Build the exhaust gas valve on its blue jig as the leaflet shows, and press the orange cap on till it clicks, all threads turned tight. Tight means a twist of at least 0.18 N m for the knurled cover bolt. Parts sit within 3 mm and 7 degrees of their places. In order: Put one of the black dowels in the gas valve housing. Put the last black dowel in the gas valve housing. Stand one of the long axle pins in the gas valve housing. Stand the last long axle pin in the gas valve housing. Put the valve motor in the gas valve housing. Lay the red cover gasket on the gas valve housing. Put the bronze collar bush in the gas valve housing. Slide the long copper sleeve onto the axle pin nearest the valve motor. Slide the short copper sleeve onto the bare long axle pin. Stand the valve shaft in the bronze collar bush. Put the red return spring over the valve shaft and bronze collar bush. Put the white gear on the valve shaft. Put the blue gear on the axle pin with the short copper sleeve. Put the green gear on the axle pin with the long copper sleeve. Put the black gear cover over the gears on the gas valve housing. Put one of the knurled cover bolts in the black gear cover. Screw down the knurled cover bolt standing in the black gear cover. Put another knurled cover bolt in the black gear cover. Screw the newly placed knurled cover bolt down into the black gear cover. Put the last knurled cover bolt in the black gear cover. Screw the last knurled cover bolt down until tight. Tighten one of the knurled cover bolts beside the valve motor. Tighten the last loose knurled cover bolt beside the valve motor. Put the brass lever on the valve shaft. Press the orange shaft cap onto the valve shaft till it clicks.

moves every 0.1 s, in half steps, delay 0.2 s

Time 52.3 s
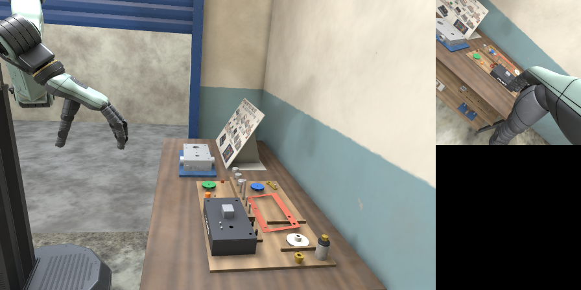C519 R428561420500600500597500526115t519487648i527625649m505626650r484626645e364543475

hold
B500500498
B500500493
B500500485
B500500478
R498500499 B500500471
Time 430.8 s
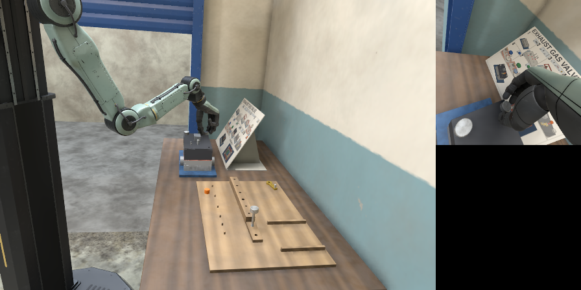C519 R494601594501600499565500576031t519531649i530581649m508581649r487548579e419572511

R500500500501430503500
R500500500501426503500
R501500498501426503500
R501500498501424503500
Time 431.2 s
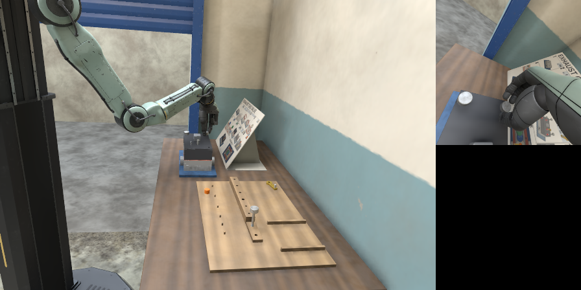C519 R494601594501600499517500598031t519531649i530581649m508581649r487548579e428567512

R500498500500426504500
R500496500498450503500
R500498500499480502500
hold
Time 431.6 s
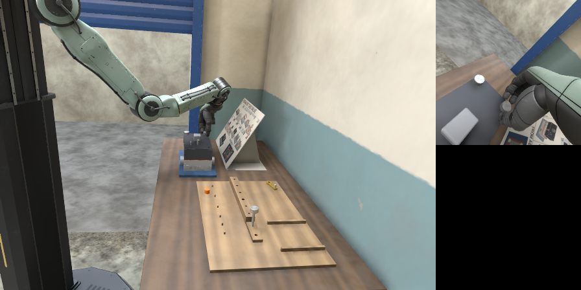C519 R494601594501600500461500592031t519531649i530581649m508581649r487548579e441557518

R499498497
Rt500501500
Rt500504500i500497500m500497500
Rt500505500m500496500
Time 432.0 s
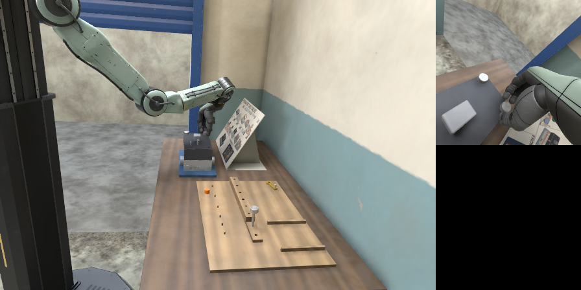C519 R494601594500600500453500588031t519531649i530581649m508581649r487548579e443554520

R500500500500502500500i500497500
Rt500504500i500497500m500496500
R500500500500502500500t500499500i500497500m500496500
R500500500i500497500m500496500
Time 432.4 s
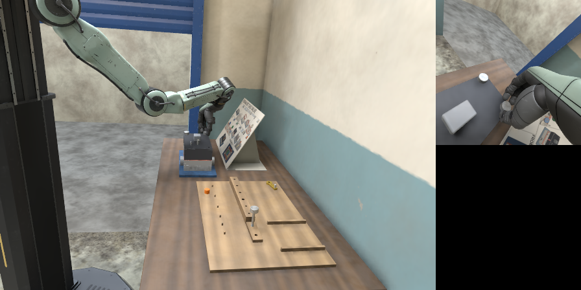C519 R494601594500600500454500589023t519535649i530578649m508577649r487548579e443554520

R500500500500504500500i500496500m500496500
R500500500500506500500m500501500
R501500498500530500500i500496500
R499500497500562500500t500503500i500501500m500498500
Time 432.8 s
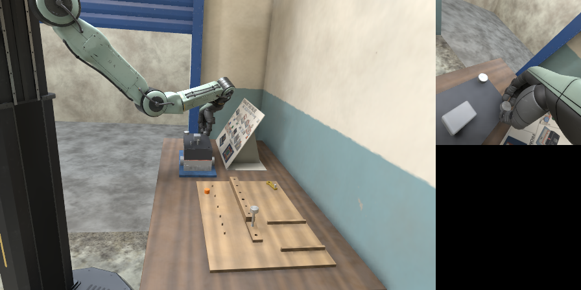C519 R494601594500600500456500590020t519535649i530574650m508573650r487548579e443555519

R498500499500576500500t501509498i499498499m500495499r500501498
R498500499500576500500t501514496i499495498m499492497r500500496
R500500500501574498500t502515495i499493497m499491496
R500500500501574498500t502514496i499493498r500500497
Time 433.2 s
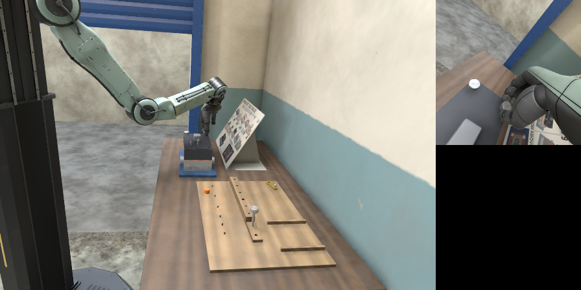C519 R494601594500600500492500600018t519536648i531574650m508574650r487548579e434563514

R500498500501572498500i499493498r500500497
R500498500498568499500t501514496r500500497
R500500500498568499500r500501497
R500500500499568497500r500501497
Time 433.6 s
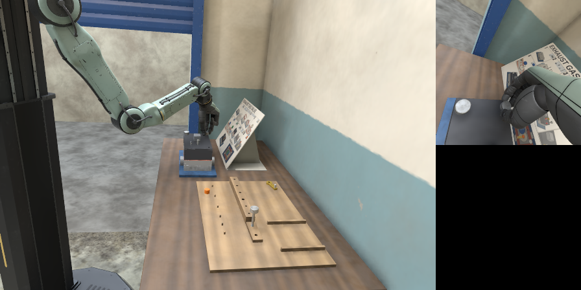C519 R494601594499600500546500589016t520538648i531573649m508572649r487549574e423570511

R500500500499570497500
R500500500500570500500r500501497
R500500500500570500500
R500500500498572499500
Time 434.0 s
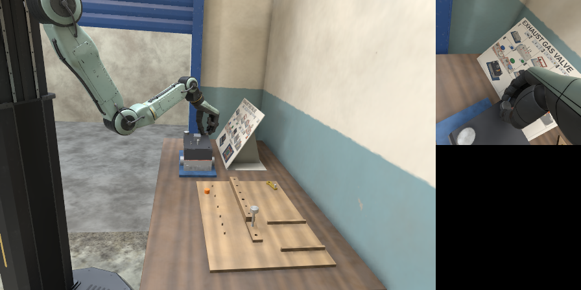C519 R494601594500600500585500553016t520538648i531573649m508572649r487549571e416572513

R500500500498576499500r500502499
R500500500497578501500
R500500500497578501500
R500500500500578500500
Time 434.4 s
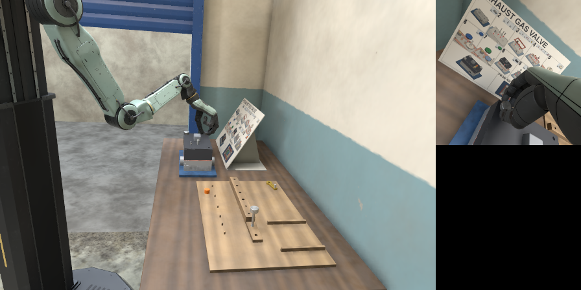C519 R494601594500600501600500501016t520538648i531573649m508572649r487551568e416568522

R500498500500576500500
R501498498497572501500
R501498498497568501500
R501498498500546500500
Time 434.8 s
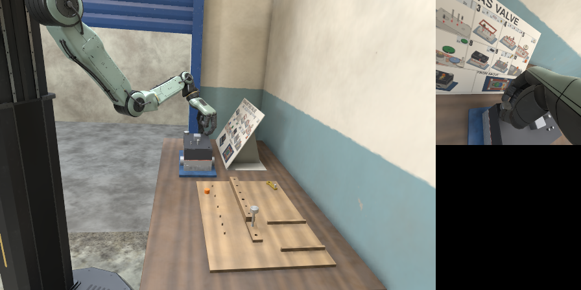C519 R494601594500600501583500444016t520538648i531573649m508572649r487552568e421558535

hold
R499498497500502500500
hold
Rt500513497m500494498
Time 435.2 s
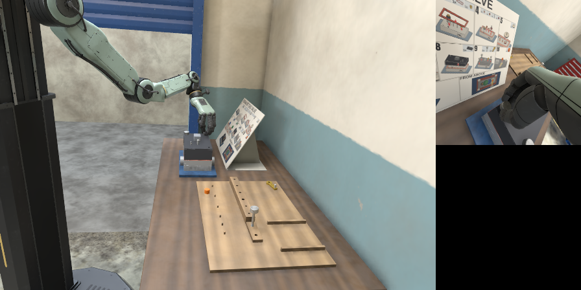C519 R494601594500600500560500420016t519538648i531572649m508572649r487552568e426548543

Rt500505499i499498499m500498499
R501498498500498500500t500499500i500501500m500501500
R500500500500494500500
R500500500500490500500i500501500m500501500
R500500500502470501500t500500499i500501500m500501500
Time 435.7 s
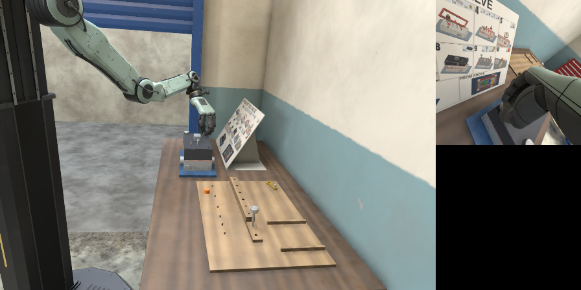C519 R494601594500600500560500420018t520536648i531573649m508572649r487552568e426548543

R500500500502446501500t500498500i500502500m500503500
R498500499500432500500t500496500i500504500m500505500
R498500499500424500500
R501500498501420498500t500498500i500503500m500504500r500498504
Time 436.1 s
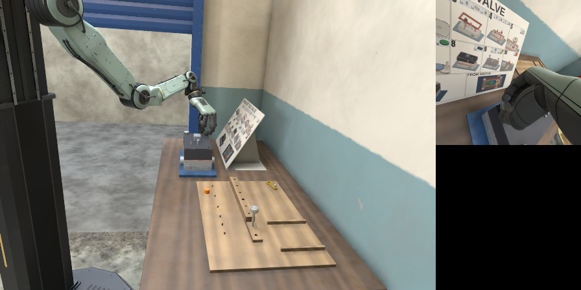C519 R494601594499600500577500436021t520535648i531575649m508574650r487552568e422555538

R501500498501422498500i500503500r500497507
R500500500502424501500m500502500r500497508
R500500500502424501500r500499506
R501500498503426499500r500499505
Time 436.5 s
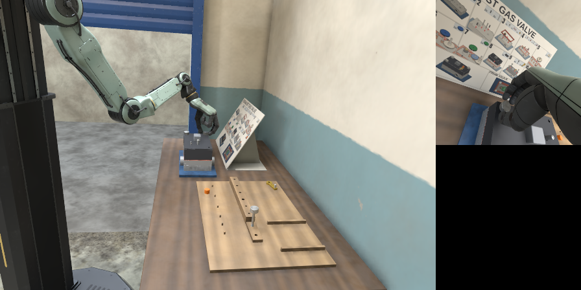C519 R494601594500600499599500489029t520532648i531579649m508580650r487550572e417566525

R501500498503430499500r500500503
R500500500502430501500
R500502500502430501500
R502500501502432501500
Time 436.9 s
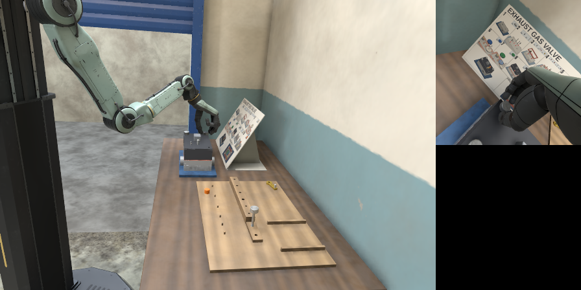C519 R494601594500600499590500544030t520531648i531580649m508581650r487548579e416571515

R502500501502432501500
R500500500501430503500
R500500500501430503500
R502500501501428503500
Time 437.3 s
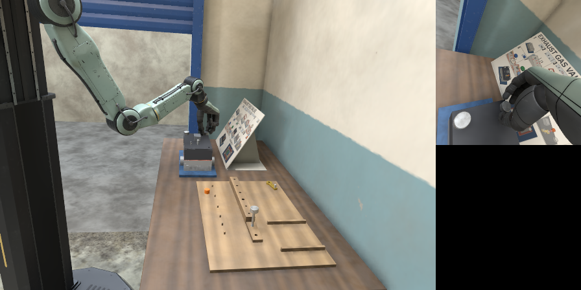C519 R494601594501600499555500583030t520531648i531580649m508581650r487549579e421571511

R503500499501426503500
R503498499501426503500
R500498500501426503500
R500498500501426503500
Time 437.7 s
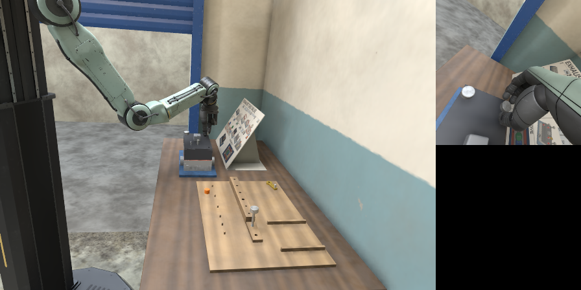C519 R494601594501600499504501600030t520531648i531580649m508581650r487549579e431565513

R500498500501440503500
R500496500500470504500
R498498499499492502500
R499498497
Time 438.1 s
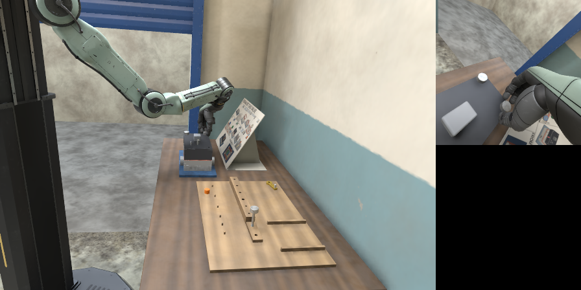C519 R494601594501600500453500588030t520531648i531580649m508581650r487549579e443554519

hold
hold
Rm500499500
Rt500503500i500497500m500496500
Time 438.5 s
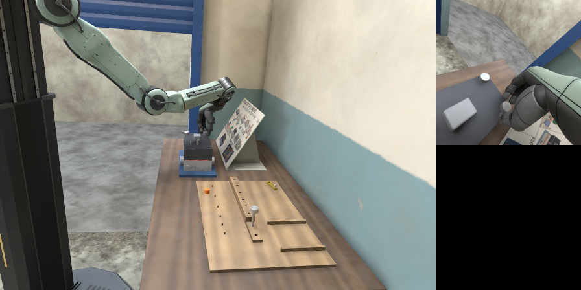C519 R494601594500600500450500586030t520531648i531580649m508581650r487549579e444553520

R500500500500502500500
Rt500503500m500496500
R500500500500502500500t500503500i500497500m500496500
Rm500496500
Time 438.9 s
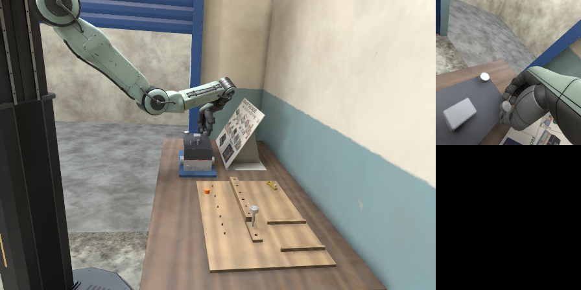C519 R494601594500600500450500587025t520534648i531578649m508577650r487549579e444553520

R500500500500504500500t500503500i500497500m500496500
R500500500500510500500t500498500i500497500m501500500
R500500500500534500500i500497501
R500500500500560500500i500496501m500501500
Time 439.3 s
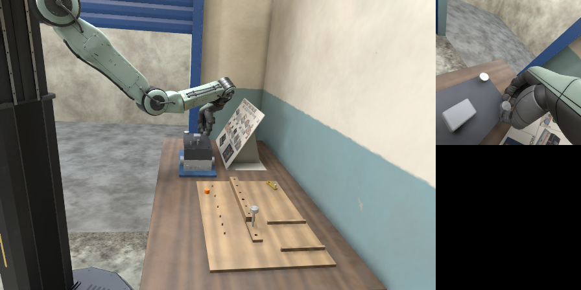C519 R494601594500600500452500588019t520536648i531575649m508573650r487549579e444554520

R498500499500574500500t500505499i499499499m499497499
R498500499500576500500t501512498i499497498m499494498r500500497
R500500500500574500500t501517496i499494497m500491497r500500496
R500500500501572498500
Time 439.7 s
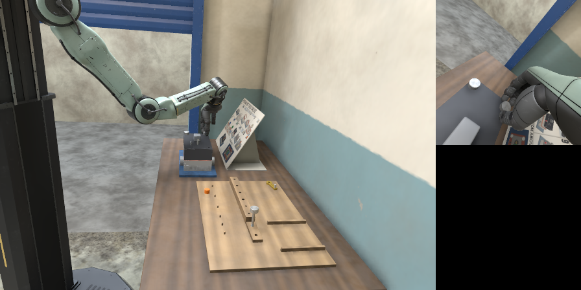C519 R494601594500600500489500599019t520535648i531573650m508574650r487549579e435562515

R500500500499572497500i499493498m500491497r500500497
R499500502498570499500r500500497
R499500502500568500500r500500497
R500500500501568498500r500501497
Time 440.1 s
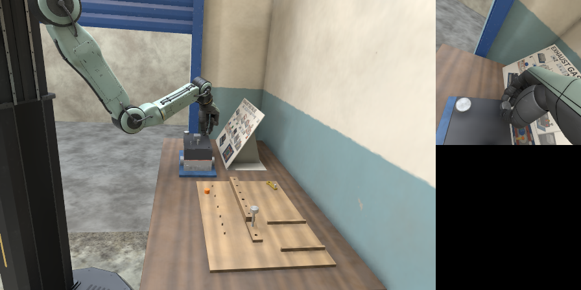C519 R494601594500600500544500590016t520538648i531573649m508573650r487549575e423570511

R500500500498570499500
R500500500498570499500t501515496r500501497
R500500500498570499500
R500500500498570499500r500501497
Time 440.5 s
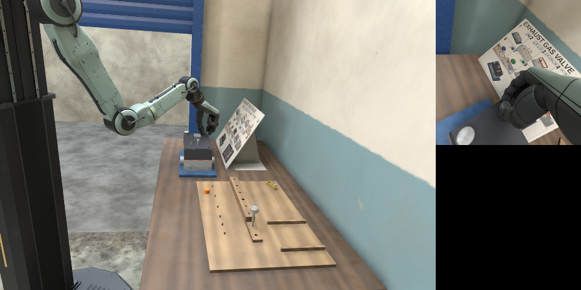C519 R494601594499600500583500555016t520538648i531572649m508572650r487550571e417572513

R500500500500572500500
R500500500500576500500
R500500500497578501500
R500500500497580501500
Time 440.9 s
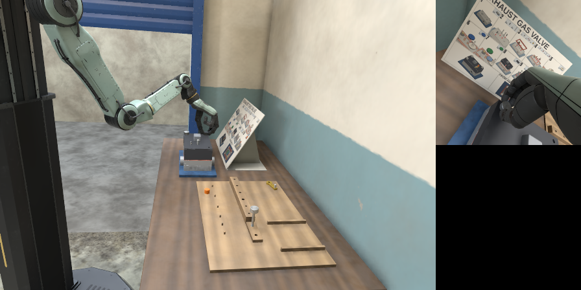C519 R494601594500600501600500504016t520538648i531572649m508572650r487551568e416569521

R500500500500578500500
R500500500500572500500
R500500500499568502500
R500500500497552501500
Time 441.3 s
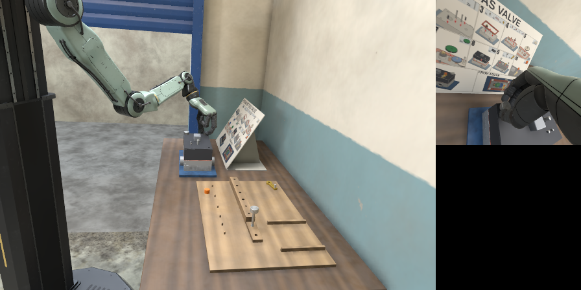C519 R494601594500600500585500447016t520538648i531572649m508572650r487551568e420559534

R500500500498524499500
hold
hold
Rt501509497i499497499m499494497r500501500
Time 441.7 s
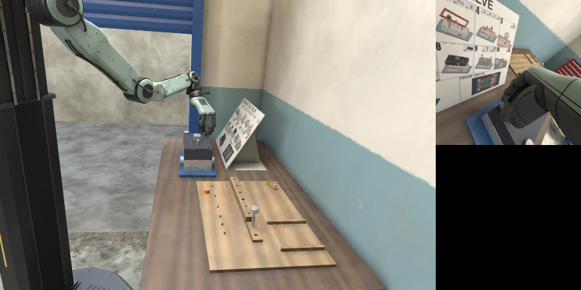C519 R494601594500600499560499420015t519538648i531572649m508572650r487551568e426548544

R501500498502498501500t500503499i500499500m500498499
R501500498502494501500t500499500i500501500m500501500r500499500
R500500500500486500500r500499500
R500500500500466500500i500501500m500501500
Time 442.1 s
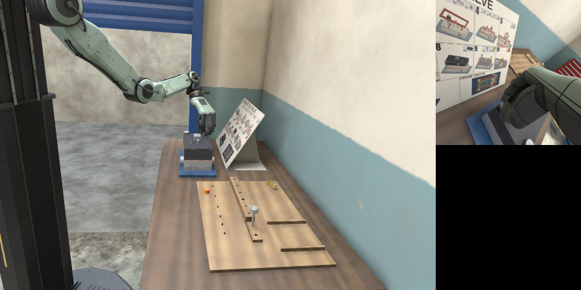C519 R494601594500600500560500420017t520537648i531572650m508572650r487551568e426548543

R500500500500444500500t500499500i500501500m500501500
R500502500500430500500t500497500i500503500m500503500
R498500499500424500500t500494500i500506500m500508500r500499503
R498500499501422498500t500496500r500499506
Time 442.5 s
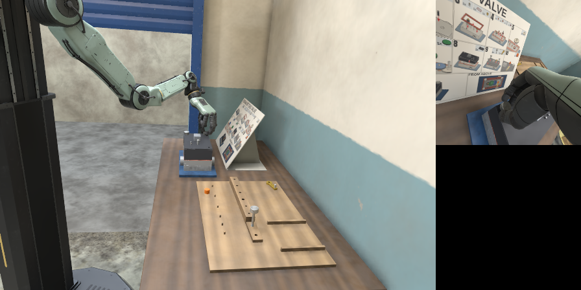C519 R494601594500600500578500438020t520535648i531574650m508574650r487550568e422555538

R501500498501422498500t500499500m500504499r500500508
R501500498502424501500r500499507
R500500500502426501500i500501500m500499500r500499505
R500500500503428499500r500499503
